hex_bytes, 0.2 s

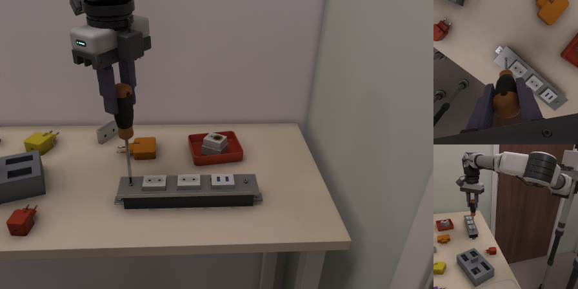R -146 275 567, 0 100 0, 54 0 84, 28. Base. Camera 474, 1 53 85, 100 -2 0

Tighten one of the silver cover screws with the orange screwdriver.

7F87FB80580380326DD49800800800
